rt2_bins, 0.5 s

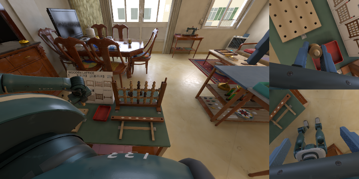R 393 -138 590, 0 0 -100, 0 -100 0, 110. L 266 549 212, 4 43 -90, 99 -13 -1, 25. Base. Head 31 41. Camera 102 44 662, 65 39 -65, 52 -86 0

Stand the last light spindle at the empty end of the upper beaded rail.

0 128 128 128 128 128 128 0 197 67 151 127 128 90 220 128 128 128 128 128
